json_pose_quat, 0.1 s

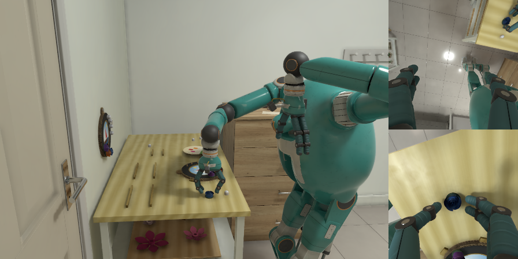R 486 46 33, 0 0 -100, 94 -34 1, 44, tips 0 -31 146, 12 31 146, -12 30 147. L 307 321 314, -1 0 -100, 0 -100 0, 126, tips 0 75 145, 12 -74 147, -12 -74 147. Base. Camera 786 1139 619, -20 -94 -28, -98 21 0
{"right": {"position": [0.486, 0.046, 0.033], "rotation": [0.003, 0.819, 0.574, 0.001], "gripper": 0.044, "thumb": [0.000, -0.031, 0.146], "index": [0.012, 0.031, 0.146], "middle": [-0.012, 0.030, 0.147]}, "left": {"position": [0.307, 0.321, 0.314], "rotation": [0.000, -1.000, -0.002, 0.005], "gripper": 0.126, "thumb": [0.000, 0.075, 0.145], "index": [0.012, -0.074, 0.147], "middle": [-0.012, -0.074, 0.147]}, "base": [0.000, 0.000, 0.000]}

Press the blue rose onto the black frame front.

{"right": {"position": [0.486, 0.047, 0.022], "rotation": [0.002, 0.820, 0.573, 0.001], "gripper": 0.045}}
